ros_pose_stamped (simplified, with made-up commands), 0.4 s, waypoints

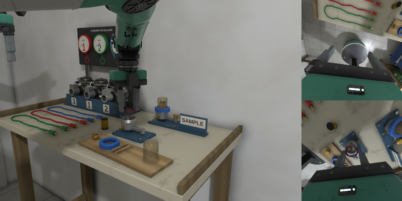R 729 -161 92, -1 0 -100, 87 -50 -1, 40. L 512 157 253, -1 -1 -100, 0 -100 1, 110. Camera 139 -613 296, 82 51 -24, 53 -85 0
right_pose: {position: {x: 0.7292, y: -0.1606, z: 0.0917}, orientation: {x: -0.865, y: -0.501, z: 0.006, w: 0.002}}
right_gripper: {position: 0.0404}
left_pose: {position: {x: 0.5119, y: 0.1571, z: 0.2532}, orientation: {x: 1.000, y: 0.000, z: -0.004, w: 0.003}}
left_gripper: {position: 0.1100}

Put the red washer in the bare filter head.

right_pose: {position: {x: 0.7310, y: -0.1593, z: 0.0837}, orientation: {x: -0.865, y: -0.502, z: 0.003, w: 0.001}}
right_gripper: {position: 0.0355}
left_pose: {position: {x: 0.5120, y: 0.1559, z: 0.2532}, orientation: {x: 1.000, y: 0.000, z: -0.001, w: 0.000}}
